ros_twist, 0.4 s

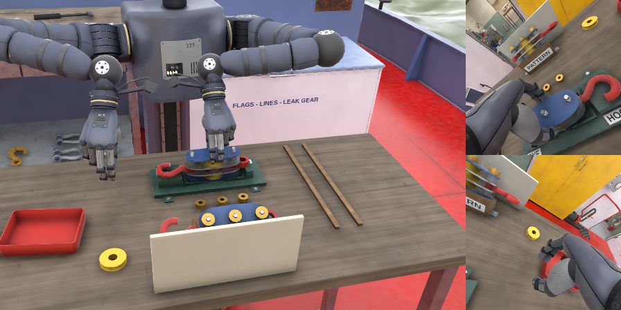R 480 -270 128, 0 0 -100, 94 -35 0, 36, tips 15 21 124, 24 72 125, 6 72 125, -10 40 66, -21 39 59. L 418 -3 86, 2 0 -100, -99 11 -2, 54, tips 15 -11 124, 23 -80 125, 6 -81 125, -10 -41 57, -21 -41 52. Base. Camera 1387 -341 734, -78 32 -54, 35 93 4

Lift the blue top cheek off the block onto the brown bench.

right_twist: {linear: {x: -0.004, y: 0.015, z: -0.001}, angular: {x: 0.00, y: 0.00, z: 0.02}}
right_gripper: {position: 0.034}
right_thumb: {thumb_x: -0.001, thumb_y: -0.002, thumb_z: 0.000}
right_index: {index_x: 0.000, index_y: 0.000, index_z: 0.000}
right_middle: {middle_x: 0.000, middle_y: 0.003, middle_z: 0.000}
right_ring: {ring_x: 0.000, ring_y: 0.000, ring_z: 0.002}
right_little: {little_x: -0.001, little_y: 0.002, little_z: 0.000}
left_twist: {linear: {x: 0.004, y: 0.009, z: 0.072}, angular: {x: 0.00, y: 0.00, z: 0.00}}
left_gripper: {position: 0.040}
left_thumb: {thumb_x: 0.000, thumb_y: 0.000, thumb_z: 0.000}
left_index: {index_x: 0.000, index_y: 0.000, index_z: 0.000}
left_middle: {middle_x: 0.000, middle_y: 0.000, middle_z: 0.000}
left_ring: {ring_x: -0.001, ring_y: -0.004, ring_z: -0.003}
left_little: {little_x: -0.001, little_y: -0.002, little_z: -0.002}
cmd_vel: {linear: {x: 0.000, y: 0.000}, angular: {z: 0.000}}
